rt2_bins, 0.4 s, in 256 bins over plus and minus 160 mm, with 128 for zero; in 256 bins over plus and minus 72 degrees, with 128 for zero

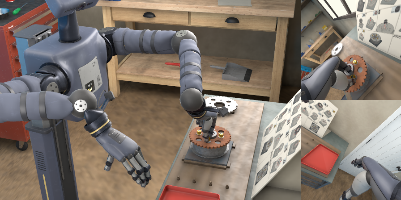R 469 -397 1105, 0 0 -100, 100 0 0, 96, tips 15 -12 123, 21 106 124, 4 106 125, -13 107 122, -28 104 102. L 553 39 969, 0 0 -100, -11 -99 0, 1, tips 14 -36 124, 16 -58 125, 7 -44 65, -9 -41 57, -21 -41 52. Base. Camera 939 -1207 1826, -38 79 -48, 91 42 -4

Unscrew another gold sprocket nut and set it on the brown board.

0 128 128 128 128 128 128 0 128 128 128 128 128 128 128 128 128 128 128 128 128 128 128 128 128 128 128 128 130 255 128 127 128 128 128 128 128 127 126 127 127 127 128 128 128 128 128 128
